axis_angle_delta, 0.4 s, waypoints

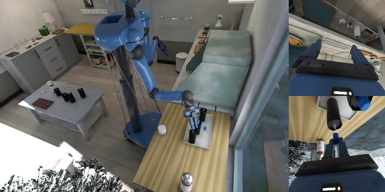R 478 -570 1058, 21 -52 -83, 93 37 0, 17. L 288 541 1050, 57 0 -82, 0 100 0, 94. Base. Camera 318 -1286 1993, -16 73 -66, 99 11 -12

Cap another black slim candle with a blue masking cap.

right position: 0.0 0.1 -2.4; rotation: 0.65 -0.28 0.71 0.6; gripper: 0.9
left position: 0.0 0.0 0.0; rotation: 0.26 0.95 0.17 0.6
base: 0.0 0.0 0.0
